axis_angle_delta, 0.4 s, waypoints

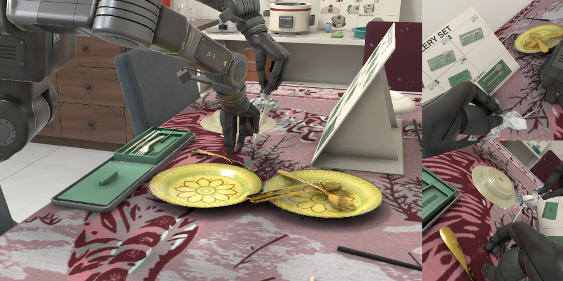R 488 -88 770, -3 -9 -100, 34 94 -9, 23, tips 15 28 124, 24 66 126, 7 66 126, -10 41 66, -22 39 60. L 578 59 873, -8 -12 -99, -84 54 0, 0, tips 19 -40 126, 25 -51 126, 6 -43 124, -10 -43 56, -22 -42 51. Base. Camera 479 -1302 1197, -3 95 -32, 100 3 -1

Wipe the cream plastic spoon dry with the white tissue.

right position: 0.1 0.0 0.7; gripper: 2.4; thumb: 0.0 -0.1 0.1; index: 0.0 0.0 0.0; ring: 0.0 0.0 0.0; little: 0.0 0.0 0.0
left position: 0.7 0.0 -1.7; rotation: 0.20 -0.12 -0.97 3.2; thumb: -0.3 -1.3 -0.4; index: -0.3 0.8 -0.2; middle: 0.0 0.1 0.0; ring: 0.0 0.0 0.0; little: 0.1 0.1 0.0
base: 0.0 0.0 0.0
